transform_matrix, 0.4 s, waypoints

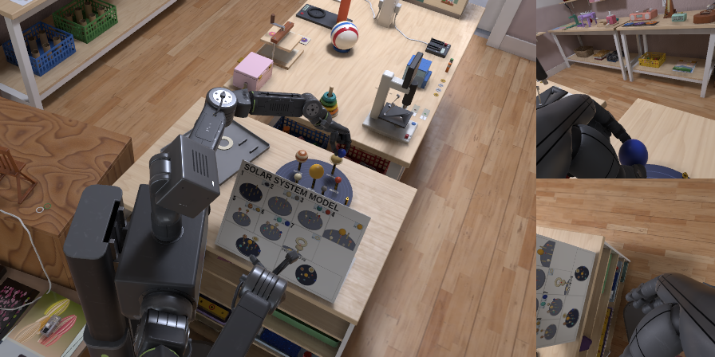R 270 -84 458, -30 83 -47, 54 -26 -80, 81, tips 13 -10 103, 18 89 104, 3 90 105, -11 90 102, -24 88 86. L 521 577 205, 23 -42 -88, -87 -48 0, 15, tips 12 -21 104, 12 -58 105, 6 -38 53, -9 -36 47, -18 -35 43. Base. Camera 207 -700 1444, 5 67 -74, 99 4 10
right matrix: 0.784 0.544 -0.300 0.270 0.497 -0.259 0.828 -0.084 0.373 -0.798 -0.473 0.458; gripper: 0.081; thumb: 0.013 -0.010 0.103; index: 0.018 0.089 0.104; middle: 0.003 0.090 0.105; ring: -0.011 0.090 0.102; little: -0.024 0.088 0.086
left matrix: 0.426 -0.875 0.231 0.521 -0.767 -0.484 -0.422 0.577 0.481 0.002 -0.877 0.205; gripper: 0.015; thumb: 0.012 -0.021 0.104; index: 0.012 -0.058 0.105; middle: 0.006 -0.038 0.053; ring: -0.009 -0.036 0.047; little: -0.018 -0.035 0.043
base: 0.000 0.000 0.000

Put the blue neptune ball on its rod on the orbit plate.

right matrix: 0.784 0.544 -0.300 0.271 0.497 -0.259 0.828 -0.084 0.372 -0.798 -0.473 0.458
left matrix: 0.397 -0.891 0.219 0.570 -0.778 -0.453 -0.434 0.514 0.486 0.001 -0.874 0.126; gripper: 0.000; thumb: 0.013 -0.030 0.102; index: 0.014 -0.049 0.103; ring: -0.009 -0.036 0.046
